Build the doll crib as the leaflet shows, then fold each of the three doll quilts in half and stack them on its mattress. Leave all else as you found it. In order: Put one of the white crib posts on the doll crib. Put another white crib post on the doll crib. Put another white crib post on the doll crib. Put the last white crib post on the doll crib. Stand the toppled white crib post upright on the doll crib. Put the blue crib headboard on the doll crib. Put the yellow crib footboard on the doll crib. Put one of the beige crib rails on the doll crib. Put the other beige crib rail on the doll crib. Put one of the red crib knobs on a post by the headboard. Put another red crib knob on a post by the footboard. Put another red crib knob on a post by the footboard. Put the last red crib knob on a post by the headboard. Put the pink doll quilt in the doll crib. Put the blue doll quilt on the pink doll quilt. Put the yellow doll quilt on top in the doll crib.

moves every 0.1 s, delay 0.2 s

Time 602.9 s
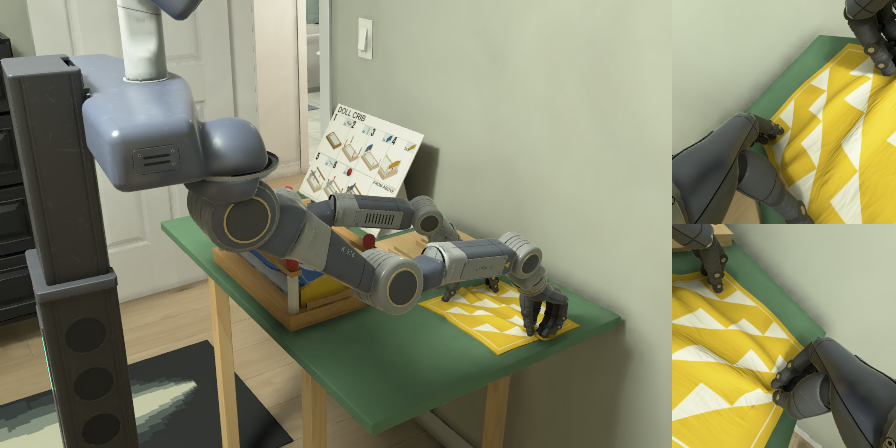C523 R600690561499600500576501565000t514536624i523549625m503550626r487547622l472549609e518630499 L576691601505600502407505465097t516521619i521396625m504394625r488396622l472397603e472634577

L497503500r500503500l499500500
L497503500t500486505i500502501
L497503500t500490504i500499500m500501500
L497503500t500492503l500498499
L497502499t500493502i500498499
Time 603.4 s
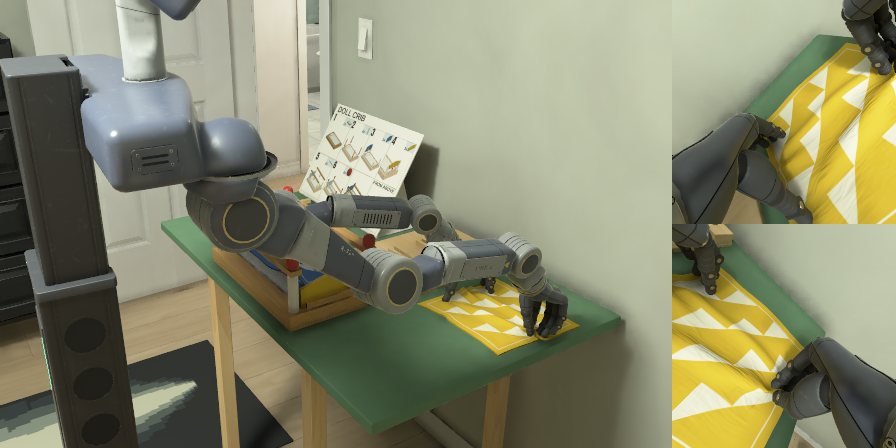C523 R600690561500600500576500565000t514536624i523549625m503550626r487547622l472549609e518630499 L575691600504600501407504465097t515514622i521402627m504399626r488403622l472405607e471635577

L497502499t500494502m500499500
L497502500t500498501i500495499m500496500r500493500l500494497
Lt500497501
Lr500494500l499494497
Ll499495497
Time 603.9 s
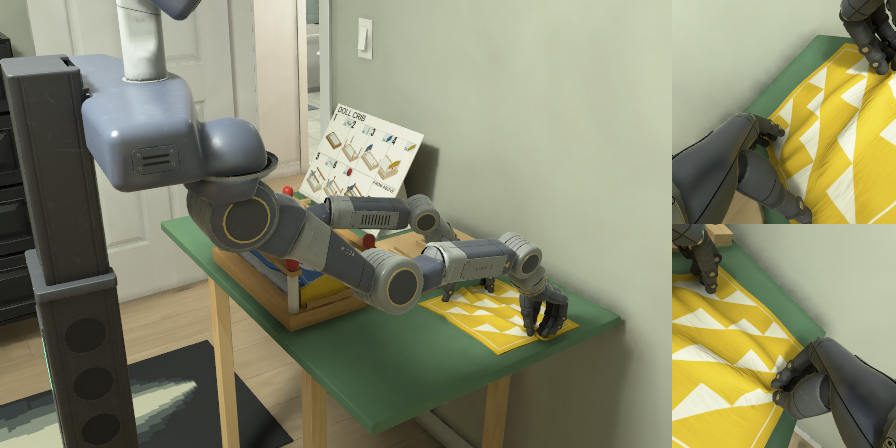C523 R600690561499600500576500565000t514536624i523549625m503550626r487547622l472549609e518630499 L574691600504600501407504465097t515512623i521398625m504397626r488399622l473403606e470636577

Lt500497501
hold
Lt500496501
L499499500500500500500
L499498500
L499496500501500498500
L498493500t499498501
Rm502491496 L498491499t499500500
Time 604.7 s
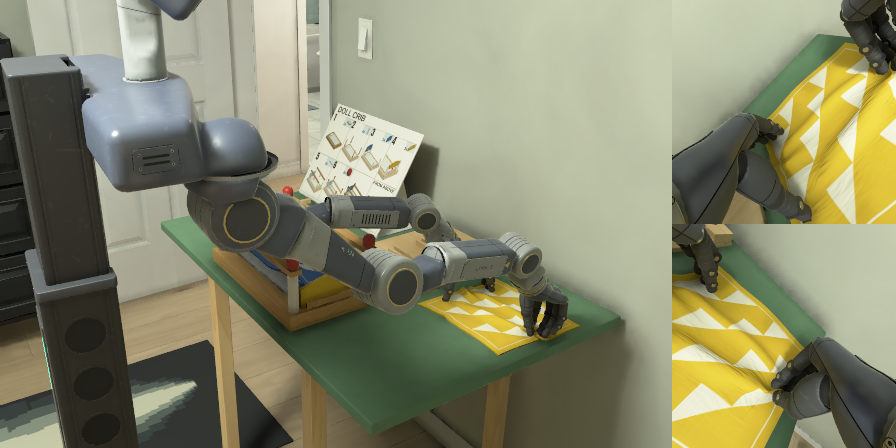C523 R601690561499600500576501565000t514536624i523549625m503550626r487547622l472549609e518630499 L574690600504600501407504465097t515510624i521396625m504395626r488395622l473400605e470636577

L500492500t500502500
L500496500
L499498500
hold
Lt500499500i500501500l499499500
